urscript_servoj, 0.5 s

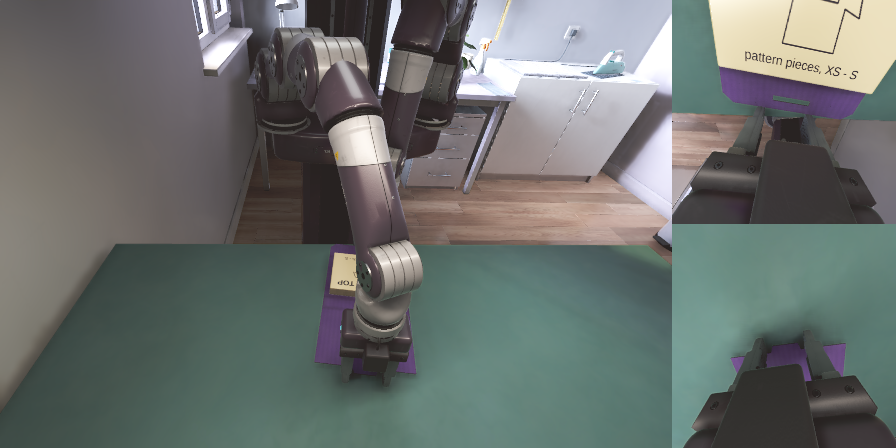R joints -9 65 7 61 -4 42 27, 606 -109 15, 10 -3 -99, -26 -97 0, 54. L joints -39 29 35 102 5 18 17, 304 -15 13, -8 2 -100, -29 -96 0, 53. Torso joints 671. Base. Camera 813 -233 516, -74 19 -64, 20 98 6
servoj([-0.1636, 1.1390, 0.1141, 1.0622, -0.0634, 0.7292, 0.4682]) # right
rq_move(109) # right
servoj([-0.6761, 0.5040, 0.6132, 1.7844, 0.0959, 0.3160, 0.2892]) # left
rq_move(110) # left
set_torso([0.671])
set_base([0.000, 0.000, 0.0000])

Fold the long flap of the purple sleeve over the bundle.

servoj([-0.1287, 1.0962, 0.1299, 1.1074, 0.0654, 0.7110, 0.4111]) # right
servoj([-0.6745, 0.5113, 0.6153, 1.7790, 0.0916, 0.3084, 0.2856]) # left
set_base([0.000, 0.000, 0.0003])
